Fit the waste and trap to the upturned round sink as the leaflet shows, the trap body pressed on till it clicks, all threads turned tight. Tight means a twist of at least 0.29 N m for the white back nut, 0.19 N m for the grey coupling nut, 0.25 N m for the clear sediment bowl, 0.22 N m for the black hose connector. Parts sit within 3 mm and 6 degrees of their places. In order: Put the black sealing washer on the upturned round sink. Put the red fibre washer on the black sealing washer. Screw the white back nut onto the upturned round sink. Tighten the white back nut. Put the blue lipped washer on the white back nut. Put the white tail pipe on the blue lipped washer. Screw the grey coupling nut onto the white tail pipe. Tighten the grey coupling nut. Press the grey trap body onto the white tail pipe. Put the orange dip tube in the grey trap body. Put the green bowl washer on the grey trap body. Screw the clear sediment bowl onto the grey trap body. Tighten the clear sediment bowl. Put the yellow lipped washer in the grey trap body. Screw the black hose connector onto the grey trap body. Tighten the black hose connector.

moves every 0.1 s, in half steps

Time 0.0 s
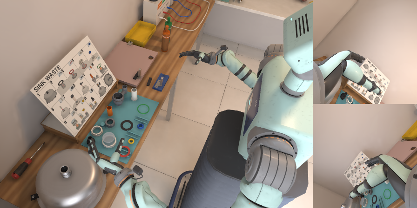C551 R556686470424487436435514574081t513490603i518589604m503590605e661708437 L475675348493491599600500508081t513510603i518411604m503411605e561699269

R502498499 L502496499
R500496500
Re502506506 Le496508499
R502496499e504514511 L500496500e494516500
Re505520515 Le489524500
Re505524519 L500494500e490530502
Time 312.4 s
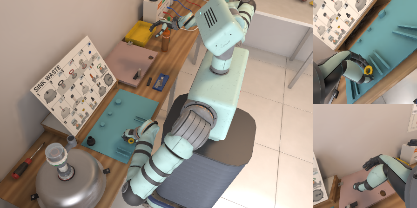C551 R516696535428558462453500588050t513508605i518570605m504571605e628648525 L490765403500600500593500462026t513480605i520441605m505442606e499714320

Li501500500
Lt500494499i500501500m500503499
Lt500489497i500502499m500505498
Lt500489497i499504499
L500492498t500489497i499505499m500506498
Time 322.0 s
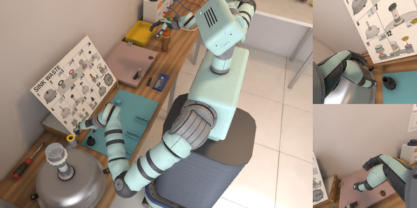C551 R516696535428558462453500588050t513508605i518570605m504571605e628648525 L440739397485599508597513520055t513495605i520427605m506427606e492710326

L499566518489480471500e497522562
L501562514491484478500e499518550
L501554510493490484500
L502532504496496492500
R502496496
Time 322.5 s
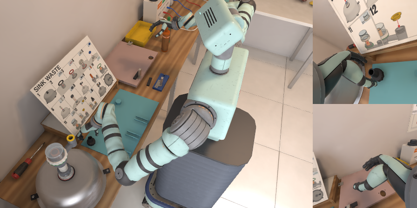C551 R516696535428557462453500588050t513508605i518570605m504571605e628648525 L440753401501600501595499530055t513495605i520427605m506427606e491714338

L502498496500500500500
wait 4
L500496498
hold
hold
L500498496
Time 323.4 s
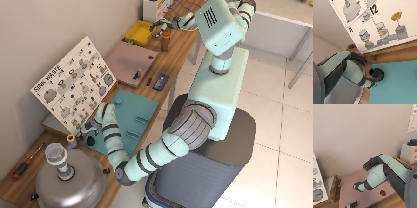C551 R516696535428557462453500588050t513508605i518570605m504571605e628648525 L440753400501600501595499530055t513495605i520427605m506427606e491714338

hold
hold
L500516500
L500536500
L500540500498500502500
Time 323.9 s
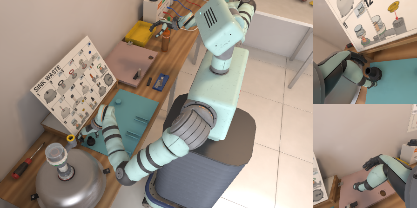C551 R516696535428557462453500588050t513508605i518570605m504571605e628648525 L440758400501600500595499530055t513495605i520427605m506427606e492715338

L502538498
L502530498
L502520498
L500508498
hold
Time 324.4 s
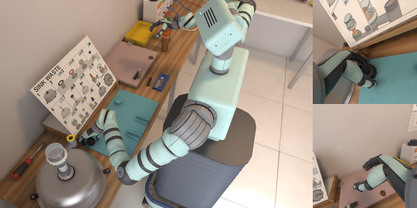C551 R516696535428557462453500588050t513508605i518570605m504571605e628648525 L440765401500600500595500530055t513495605i520427605m506427606e493716339

hold
Li500503500m500503500
Lt500498500i500505500m500505500
hold
Li500505500m500505500
Lt500498500i500505500m500506500
Li500505500m500506500
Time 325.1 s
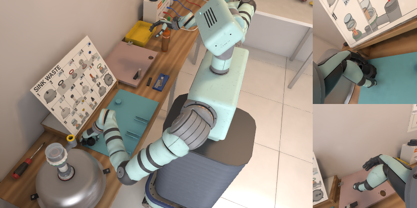C551 R516696535428557462453500588050t513508605i518570605m504571605e628648525 L440765401500600500595500530045t513493605i520434605m506435606e492716339

Lt499498500i500505500m500506500
Lt499497500i500505500m500506500
Li500505500m500506500
Lt500497500i500505500m500506500
Lt500502499i500505500m500501499
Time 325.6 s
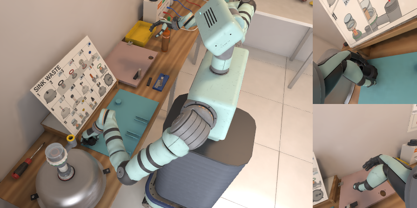C551 R516696535428557462453500588050t513508605i518570605m504571605e628648525 L440765401500600500595500530038t512491605i520441606m506442606e492716339

Lt500500499i500501500m500502499
Lt501493499i499502499m499504498
Lt501485499i499504499m499507498
L502496498t501481498i499507498m499508497
L502484498t501483498
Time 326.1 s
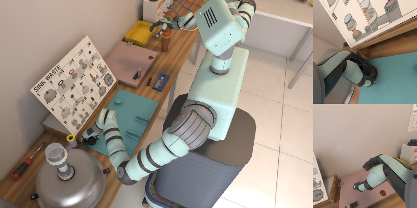C551 R516696535428557462453500588050t513508605i518570605m504571605e628648525 L440764401500600500595500530035t513490604i520442605m505443605e493716339

L500472498t501482497i499510498m500510497e494492498
L500460496e492492496
L500452496e494494498
L500468498t500482498i499509498
hold
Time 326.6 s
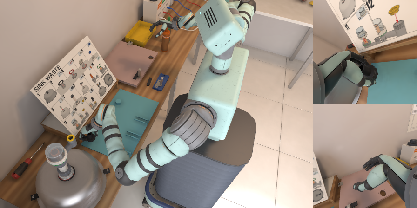C551 R516696535428557462453500588050t513508605i518570605m504571605e628648525 L440756401500600500595500530035t513490604i520443605m505443605e491714338

hold
hold
R477498471500496500500t500501500i500499500m500499500e483512511 L500462494500504500500
R453498446498492502500t500511499i500493499m500496499e457518524 L501428490500508500500
R445498437498490502500t500502500i500498500m500499500 L499418488502510500500
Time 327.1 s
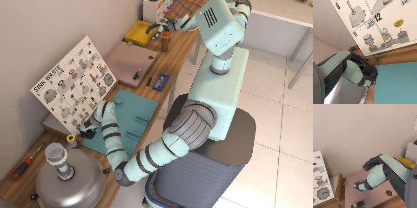C551 R509696528429556458450500586043t513512605i517567605m504569605e624650528 L440746400500600500596500526035t512490605i520443605m505443605e491713337

R447498437500490500500t500499500i500501500 L499418488502510500500
R447500439500490500500t500496500e443520525 L499418486500510500500e482484491
R445498439498490502500e447550525 L499412484500510500500
R443498433498488502500 L499410482500512500500
R440500425500488502500 L497404478500512502500
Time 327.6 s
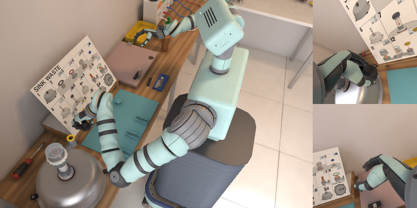C551 R495697513432556452442501582047t513510605i518569605m504569605e608659534 L439725396499600501599501517035t512490605i520443605m505443605e487708334

R438500419500486502500 L496404470500512502500
R440500413498486502500 L494406460500512500500e466442462
R446500411498486502500 L493410448500512500500e461410432
R451500409498486502500 L489420433500512500500e482418423
R455500406498486502500 L490430425500514498500e505446432
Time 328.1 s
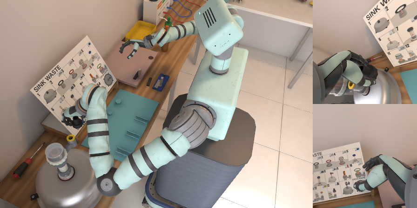C551 R479698489438554443433501574048t513509604i518570605m504569605e586680534 L437701384498600501600502505035t512490605i520443605m505443605e480692321

R463500406498486502500 L490442419500514498500e521474441
R467500406500486502500 L490460421500510500500e527494451
R471500404500488502500 L493494440500506500500
R475500403498488502500e426538462 L494518464
R479500405498486502500e432532458 L497514484
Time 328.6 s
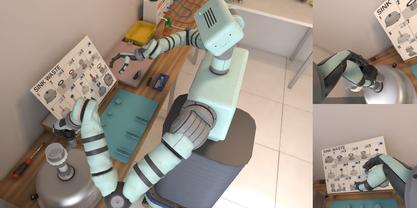C551 R470699462445552435424500565048t513509604i518570605m504569605e564693526 L435695367499600502600501496035t512490605i520443605m505443605e487692309

R481502405498486502500e434532455
R481502405496486504500e439530449
R479502405494486504500e443528445
R475504405494486504500e445524441
R473506406492486506500e449524439
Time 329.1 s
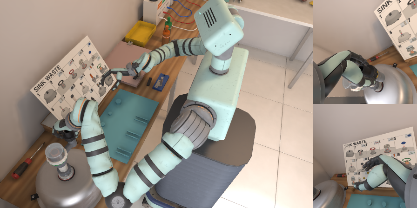C551 R463700432454548425415500553048t513509604i518570605m504569605e547701511 L434695366499600501600502497035t512490605i520443605m505443605e488692309

R469506408490486507500e455520440
R467510410488486507500e457518438
R464508412486486507500e461514436
R464510416486486507500e465512436
R466508428486488507500e471506442
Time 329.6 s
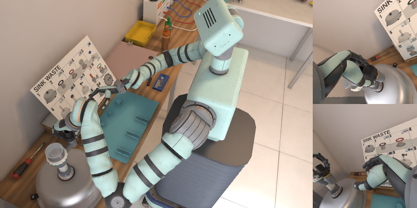C551 R453703406462535414409500541048t513509604i518570605m504569605e535706493 L434696366499600501600501497035t512490605i520443605m505443605e488692309

R475508447490492505500e480504455
R487502473494496504500
hold
hold
hold
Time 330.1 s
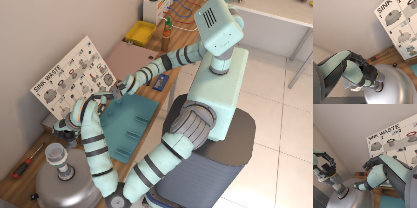C551 R450704401464531412407500538048t513509604i518570605m504569605e533706487 L434696366499600502600501497035t512490605i520443605m505443605e488692309

hold
hold
R502498504 L504496502
R502498506 L506496504m500508498
hold
R504498502
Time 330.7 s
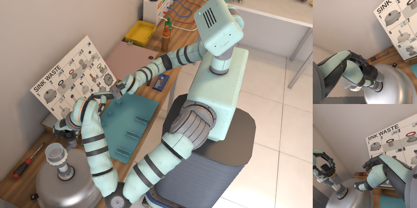C551 R450704401464531412408500538048t513509604i518570605m504569605e533706487 L435696366499600502600501497035t512490605i520443605m505443606e488692309

hold
hold
R491502474496500502500 L502502502498502502500
R481506447490500503500 L504508502494502502500
R475508435488500505500 L504508500
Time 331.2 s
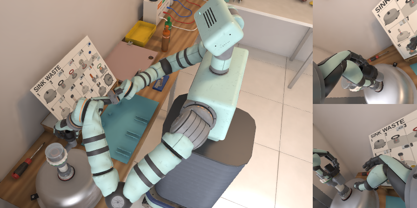C551 R447705394464526411407500538048t513509604i518570605m504569605e532708480 L435697366498600499600502496035t512490605i520443606m506443606e488693310

R472508430488500507500e488510419 L502506500
R472510426488500505500e486502417 L502506502
R474510427488502505500e484494417 L504504502
R476508431490502505500e484482421 L504502502
R477508435494500504500e484476427 L502500500
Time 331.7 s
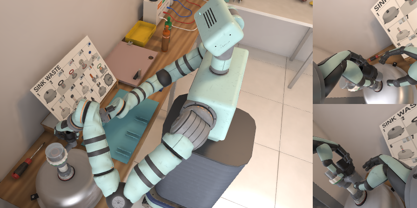C551 R439708375463515409407500538048t513509604i518570605m504569605e529708459 L435699367498600499600502496035t512490605i520443605m506443606e488694310

R481506449e485474441
R488504465e488478459
R495498484e493486478
Re496494492
hold
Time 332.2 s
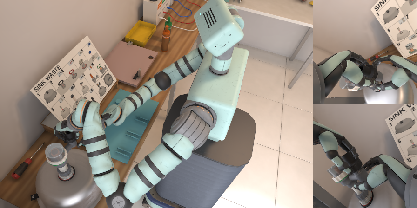C551 R436710367463514408407500538048t513509604i518570605m504569605e526703450 L435699367498600499600502496035t512490605i520443605m506443606e488694310

hold
Lt502474495i498513496m499512496
Lt502472494i498514496m499513495
L502500500500508500500t502470493i498516495m499515495
L502500502502522500500
L502500502502542498500t502471493e518530505
L504500502500562498500
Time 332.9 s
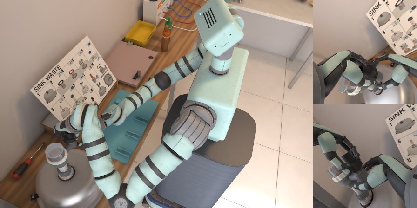C551 R436710367463514408407500538048t513509604i518570605m504569605e526703450 L435699367499600500598501479034t512490605i521444605m505444606e490697310

L504500504500576500500e518530509
L504500504500586500500
L504500504500590500500e497512514
L506500504502590500500
L506498504502590500500e477490517
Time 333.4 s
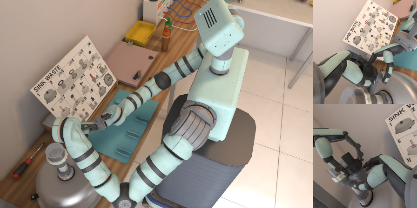C551 R436710367463514408407500538048t513509604i518570605m504569605e526703450 L435699368499600501553501415034t512490604i521444605m505444606e491700313

L506498502500592500500
L506498502500592500500e465466516
L506498500500588500500
L506498500500580500500
L504496500500564500500
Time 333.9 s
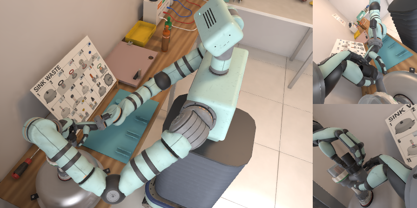C551 R436710367463514408407500538048t513509604i518570605m504569605e526703450 L436699368501600501473501404034t513490604i521444605m505444606e482691316

L504498500502538500500e484468501
hold
hold
hold
L502498496498498500500t501478496i498512497m500511496
